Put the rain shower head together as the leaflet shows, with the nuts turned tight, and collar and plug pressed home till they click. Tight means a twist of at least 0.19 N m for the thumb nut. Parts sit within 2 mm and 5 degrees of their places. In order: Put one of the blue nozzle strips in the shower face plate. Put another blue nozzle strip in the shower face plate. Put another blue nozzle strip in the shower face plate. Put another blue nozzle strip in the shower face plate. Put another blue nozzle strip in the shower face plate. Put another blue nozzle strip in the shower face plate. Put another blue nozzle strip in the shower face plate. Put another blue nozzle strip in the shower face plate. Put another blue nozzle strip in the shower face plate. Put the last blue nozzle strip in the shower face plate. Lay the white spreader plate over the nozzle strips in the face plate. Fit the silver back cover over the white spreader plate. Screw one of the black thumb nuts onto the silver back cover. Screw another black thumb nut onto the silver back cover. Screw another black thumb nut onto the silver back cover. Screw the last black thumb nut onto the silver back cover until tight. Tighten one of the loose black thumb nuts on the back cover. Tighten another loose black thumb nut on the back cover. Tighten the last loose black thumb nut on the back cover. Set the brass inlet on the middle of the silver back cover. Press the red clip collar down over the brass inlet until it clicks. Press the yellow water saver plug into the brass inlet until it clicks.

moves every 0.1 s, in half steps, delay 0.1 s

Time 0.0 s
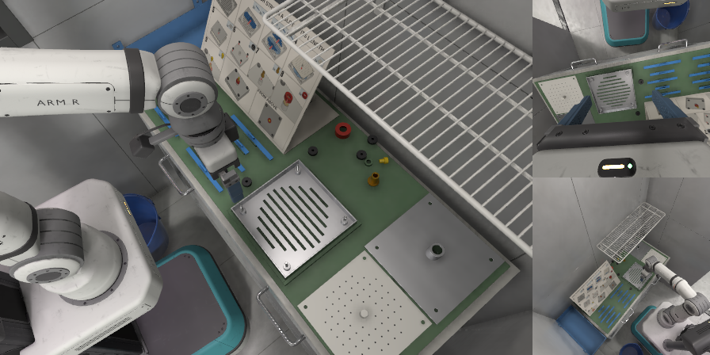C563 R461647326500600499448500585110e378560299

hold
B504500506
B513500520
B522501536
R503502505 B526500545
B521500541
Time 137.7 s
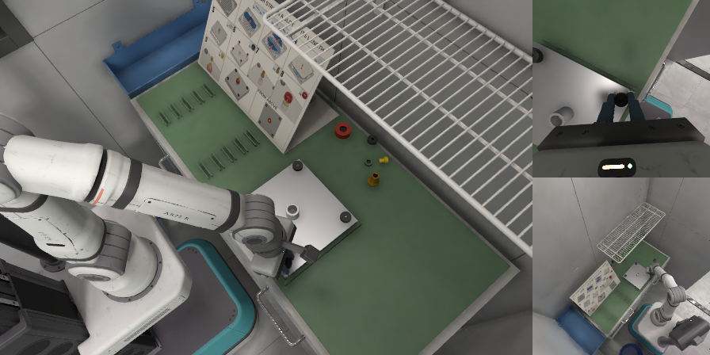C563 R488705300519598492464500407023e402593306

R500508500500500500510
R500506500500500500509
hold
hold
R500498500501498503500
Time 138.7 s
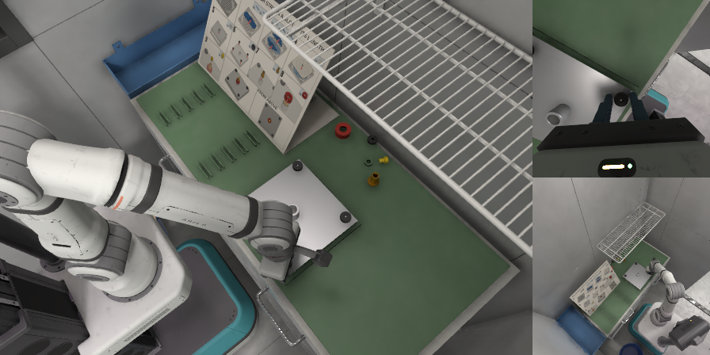C563 R487707300503600499470500404032e411594305

hold
R500500500
hold
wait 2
R500500500500500500468
hold
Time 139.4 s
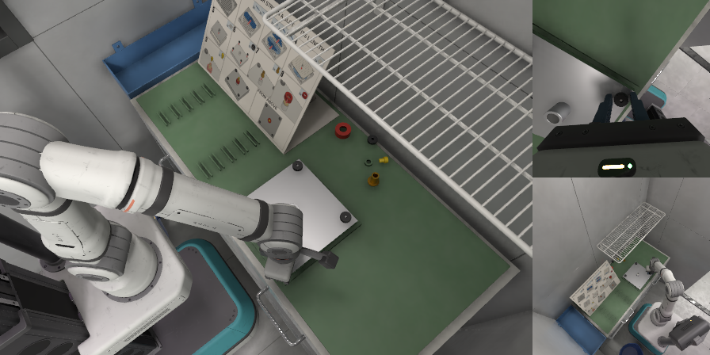C563 R487707300500600500471500404032e412595305

hold
hold
hold
hold
R500500500500526500500
R500500500500570500500
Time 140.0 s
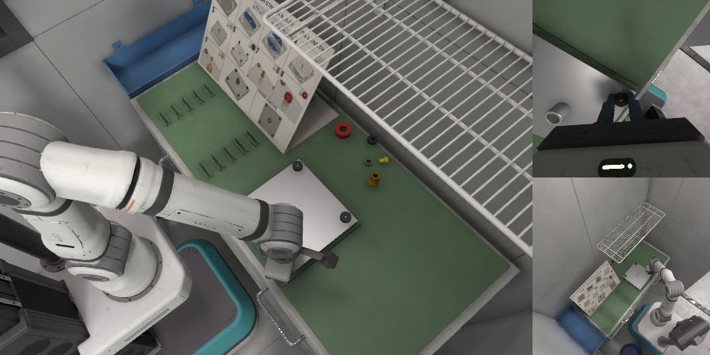C563 R487707300500600500465500406022e412595305

R500500500500602500500
R500500500500612500500
R500500500500614500500
R500500500502614501500
R500500500502614501500
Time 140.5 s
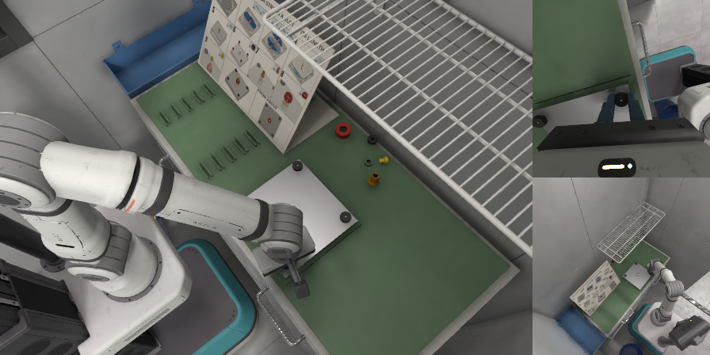C563 R487707300500600500403500477022e412595305

R500500500500614500500
R500500500500616500500
R500500500500616500500
R500500500500614500500
R500500500502614501500
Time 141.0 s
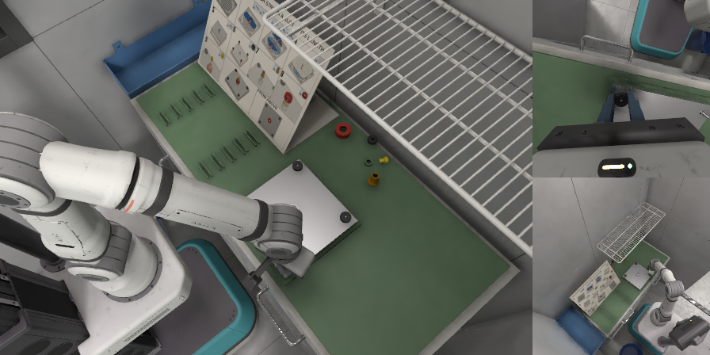C563 R487707300500600500432500573022e412595305

R500500500502614501500
R500500500502614501500
R500500500502614501500
R500500500502616501500
R500500500502616501500
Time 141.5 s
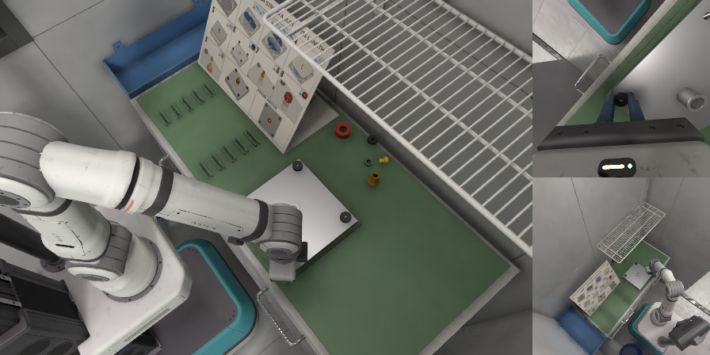C563 R487707300500600500529500596022e412595305

R500500500502614501500
R500498500500614500500
R500498500500614500500
R500498500500614500500
R500498500502616501500
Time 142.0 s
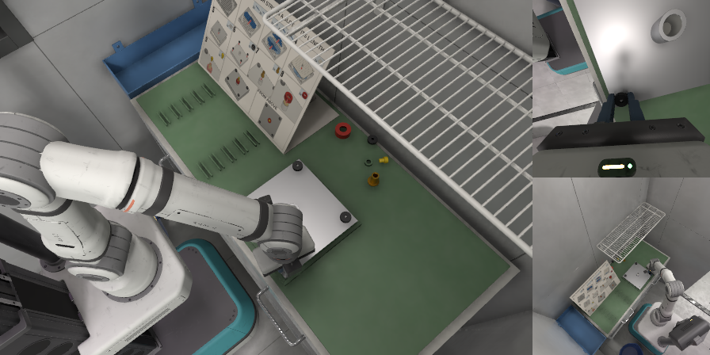C563 R487707300500600500597500524022e412595305

R500498500502616501500
R500498500500614500500
R500498500500614500500
R500498500500614500500
R500498500500614500500
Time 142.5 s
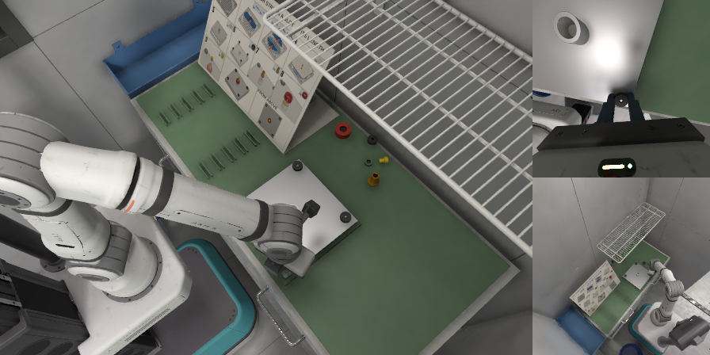C563 R487707300500600500569500428022e412595305

R500498500502614501500
R500498500502590501500
R500498500500546500500
hold
R500498500500502500500
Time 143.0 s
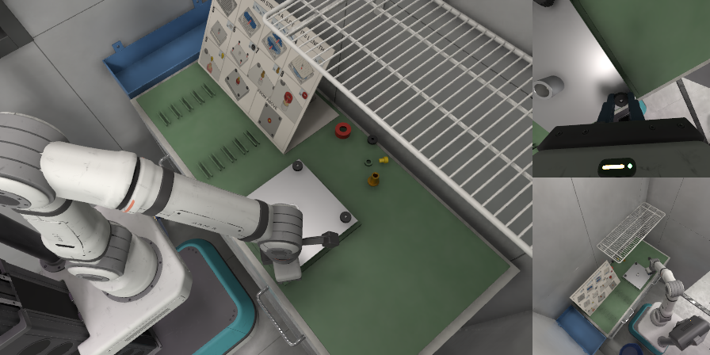C563 R487707300500600500515500401022e412595305

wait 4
R500496500
hold
hold
R500496500500500500510
hold
hold
hold
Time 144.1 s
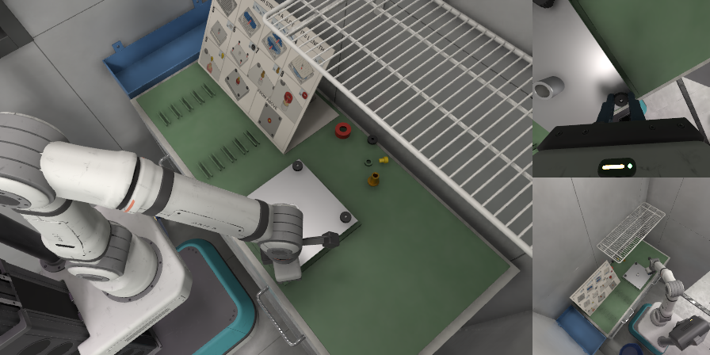C563 R487706300500600500514500401032e412595305

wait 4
R500502500
hold
hold
hold
R500484500
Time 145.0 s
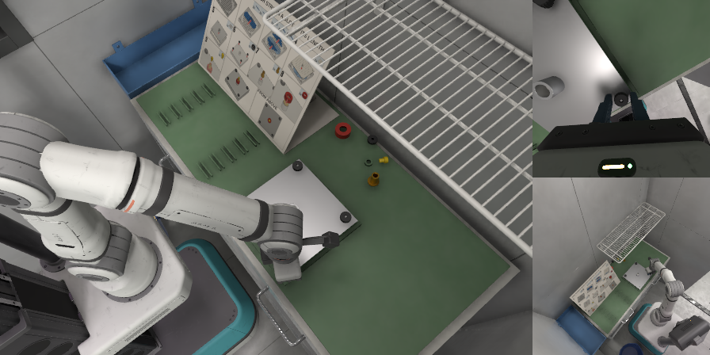C563 R487707300500600500514500401032e412595305

R503468505500494500504
R517464526497466503500
R534472551495432509500
R548480568494408513500
R552486573492396512500
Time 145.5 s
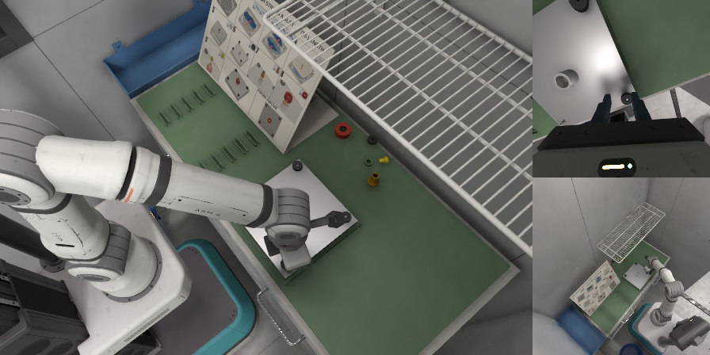C563 R492700308496600497546499411036e416596308

R555490578491392510500
R557496579489394509500
R559502578488394505500
R559506578487394502500
R561508578486394498500
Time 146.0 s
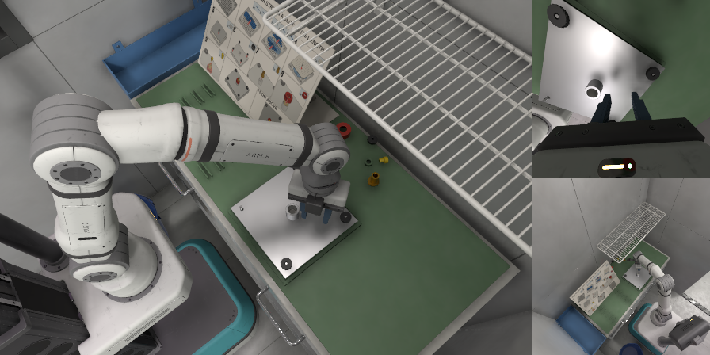C563 R507698328498598482599500488036e429601318

R564508582487392496500
R564508582488390492500
R565508584490390491500
R565508586491392489500
R565508586492392487500
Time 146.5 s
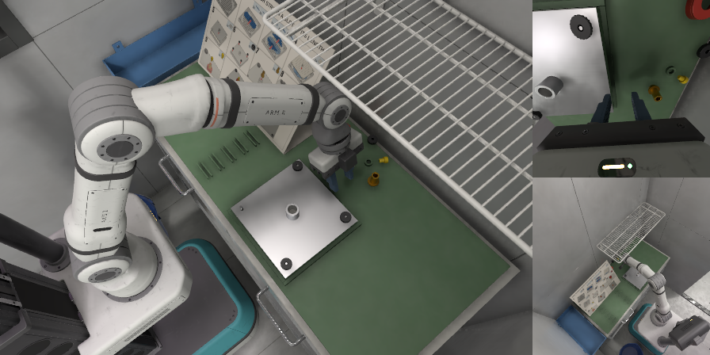C563 R524700349523595481564500577036e435605327

R562510589497392484500
R560506587501396484500
R554506580503404484500
R548504574504412487500
R541504562504426489500
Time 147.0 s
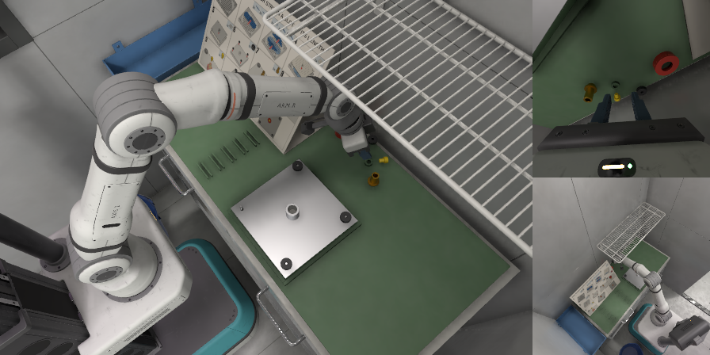C563 R539703372540591510476500597036e441610331

R533504546503444490500
R520502530504464493500
R508500513503482497500
hold
hold
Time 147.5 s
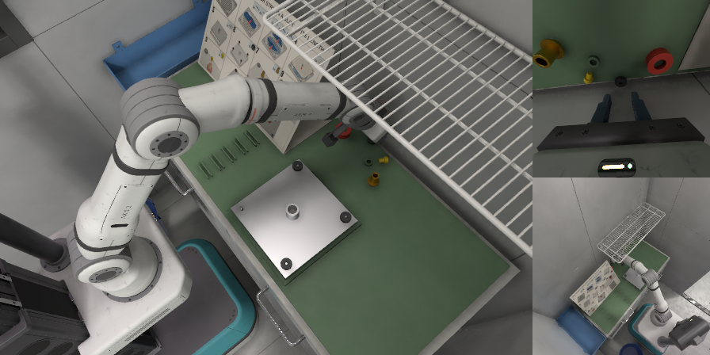C563 R545704382538588527442500581036e446614332

R498512499
R500524500
R500534500
R500536500
R500532500
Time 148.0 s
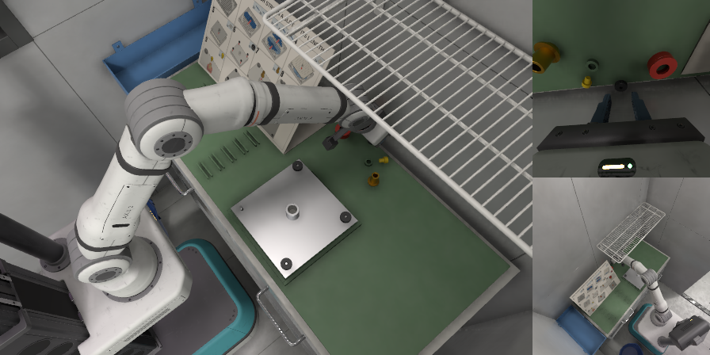C563 R545710382538588527442500581036e448615333

R500524500
R498514499
hold
R500500500
R500500500500500500464
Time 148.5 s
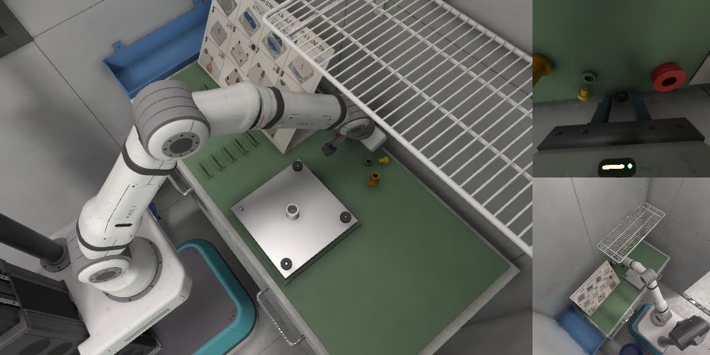C563 R545713382538588527442500581036e449616333

hold
hold
hold
hold
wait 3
R498488499
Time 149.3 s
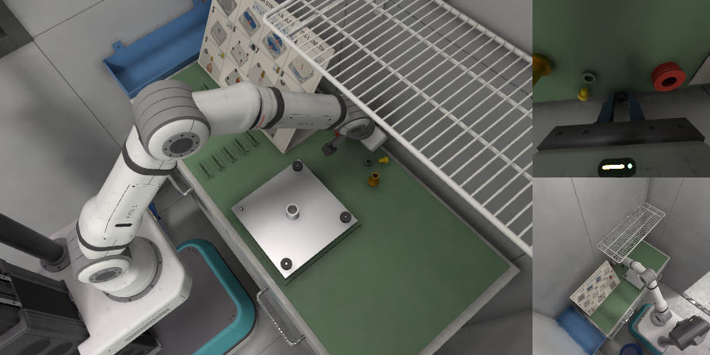C563 R545713382538588527442500581023e449616333

R493478496
R469480484
R447488470
R436494463
R440498466
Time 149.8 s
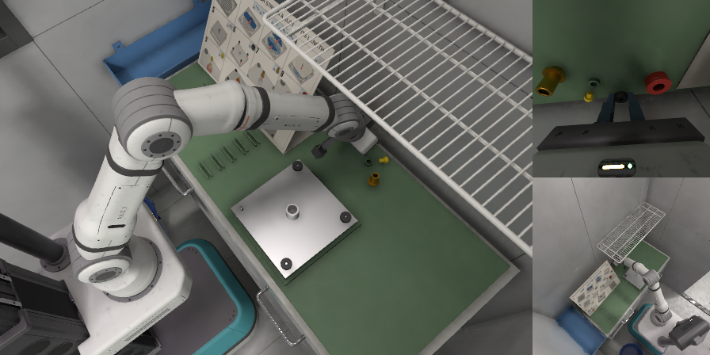C563 R536710377539588528442500581023e441610329

R457508476
R475514486
R492518493
R499516497
R500510500
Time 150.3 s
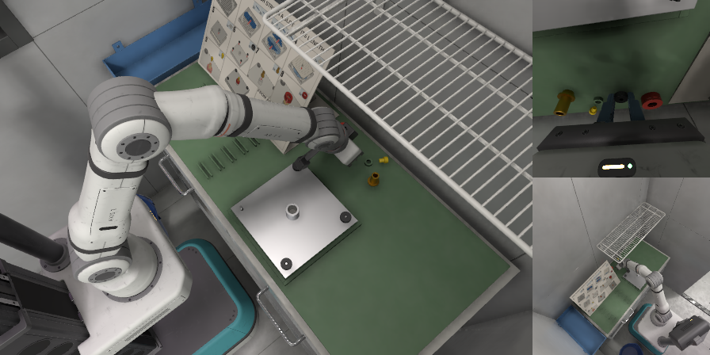C563 R529713373538588528442500581023e438607328

hold
hold
R500500500500500500513
hold
hold
hold
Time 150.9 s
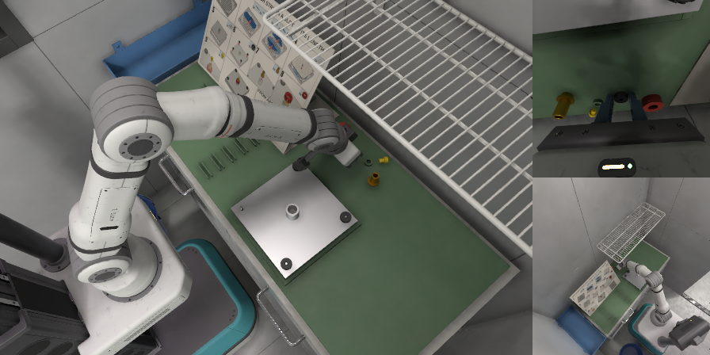C563 R529714373538588528442500581036e438608328

hold
hold
R500486500
R499472502497494501500
R497470503494468504500
R495480503489436509500
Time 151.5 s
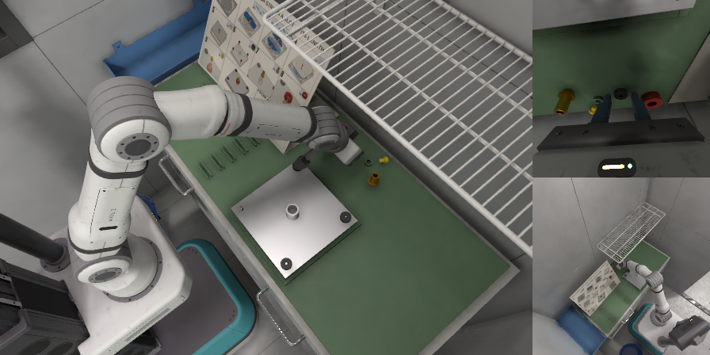C563 R529710373536589528438500579036e437607327

R495488503484412512500
R492492504482402511500
R492494504481398507500
R494496500478398503500
R497496497477398499500
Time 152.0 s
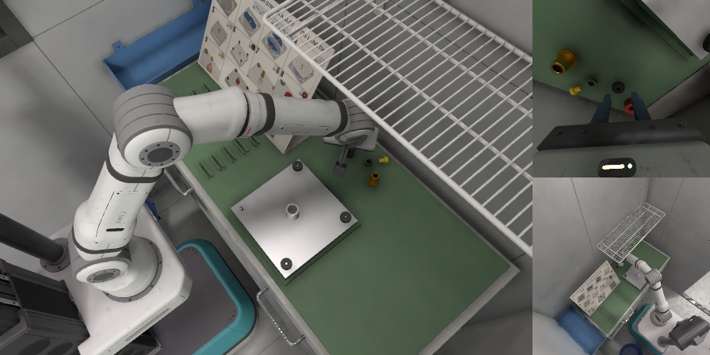C563 R527707374503595530400501508036e448614328

R499496497479398493500
R499494496480398489500
R501494496481398488500
R505494497484402484500
R505494497488410484500
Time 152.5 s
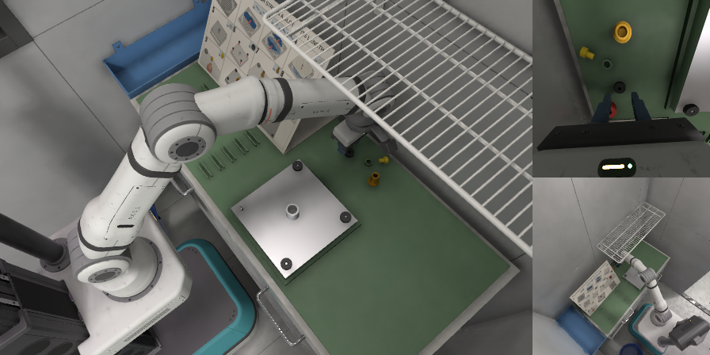C563 R528706373494600505441501419036e451618334

R503494499492430487500
R503496499494454492500
R502498501497478495500
hold
R500498500
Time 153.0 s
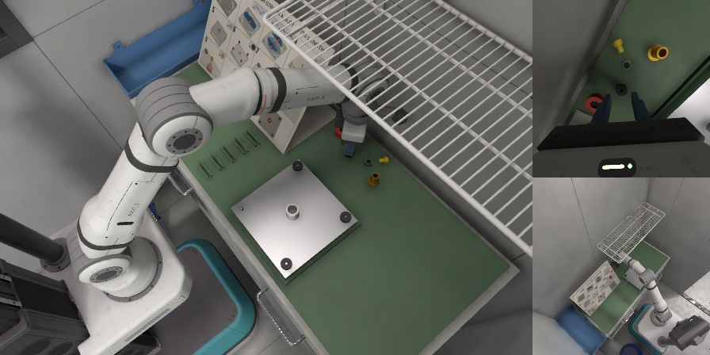C563 R528705372500600500475500403036e449617335

hold
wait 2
R500512500
R501526498
R501536498
R499538497
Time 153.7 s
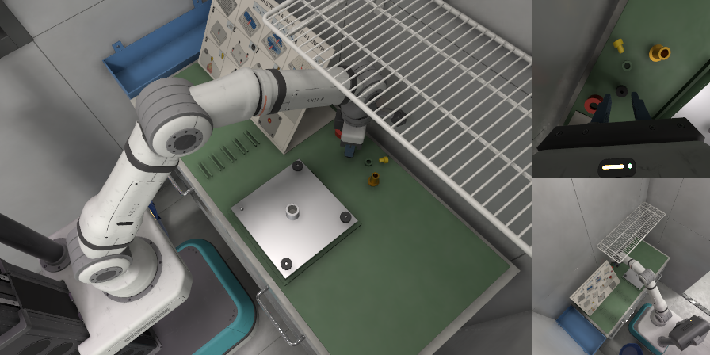C563 R529708372500600500474500403036e450618336

R499534497
R500526500
R500514500
hold
hold
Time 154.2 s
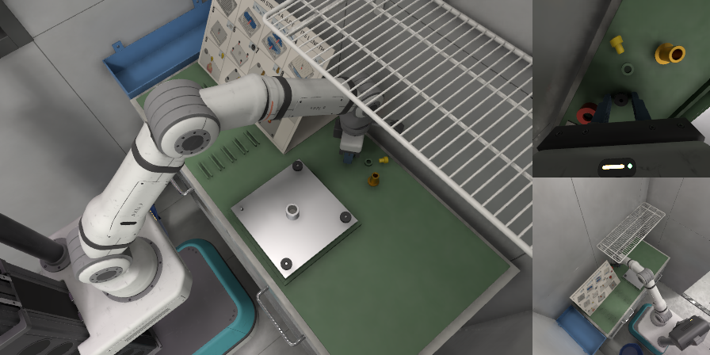C563 R529715372500600500474500403036e452620336

R500498500500500500464
hold
hold
hold
hold
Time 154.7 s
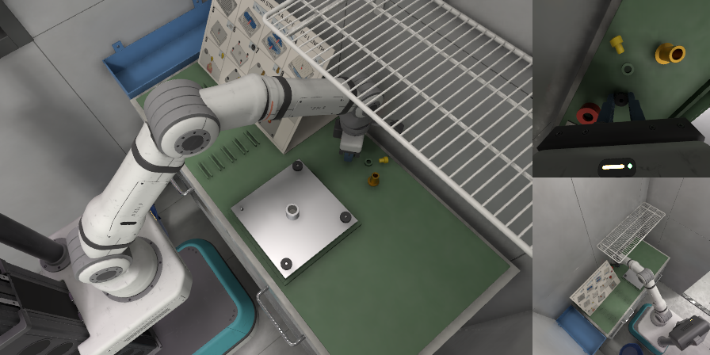C563 R529715372500600500474500403023e452620336

hold
R498486499
R493470496
R468458481500494500500
R440456466500490500500
R419458457500488500500
R412462453499486502500
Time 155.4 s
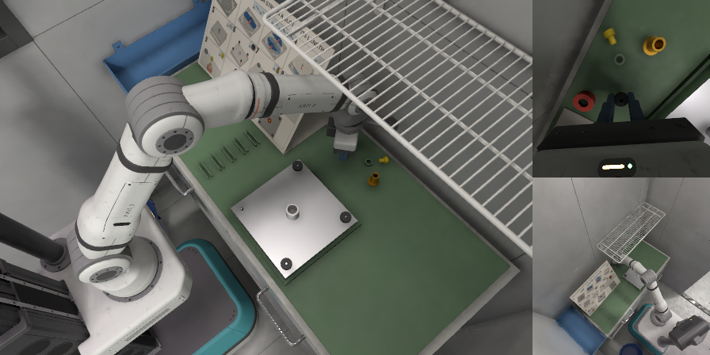C563 R518705366501600500480500402023e441610331

R409470450499486502500
R407478449499486502500
R405488449499486502500
R405494449499484502500
R405498449500484500500
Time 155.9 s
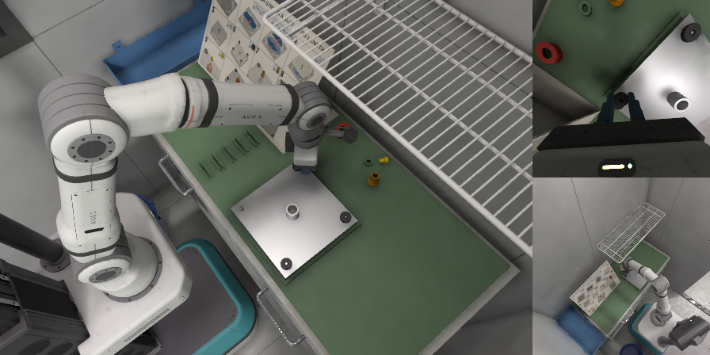C563 R496701354500600500492500400023e419598320

R405498449500486500500
R405498449499486502500
R407498449499484502500
R409498450499486502500
R416500454498486499500
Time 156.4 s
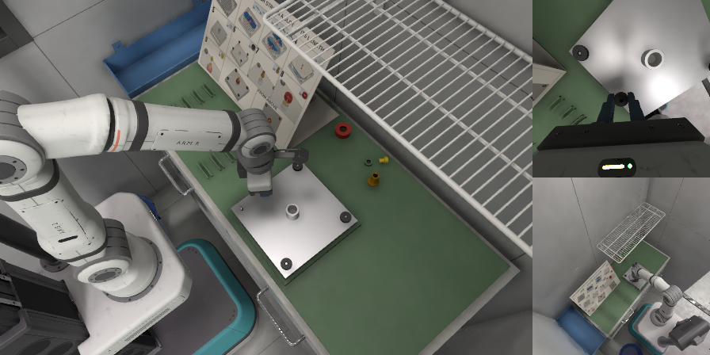C563 R471701341500600501506500400023e397592310

R436500465498490499500
R459500478499494502500
R480500489
hold
hold
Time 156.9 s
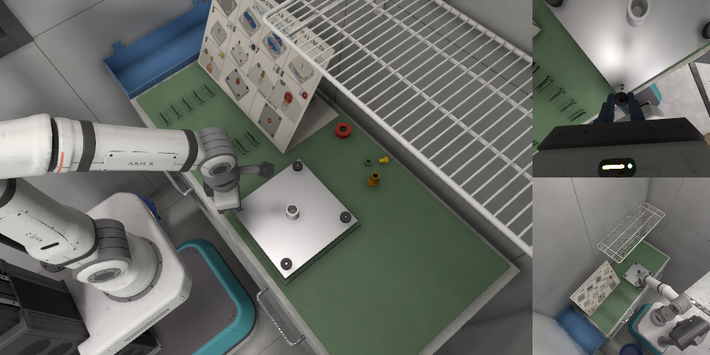C563 R458701334500600500512500401023e387592306

hold
hold
R511504499
R520510498
R520514498
R511512499
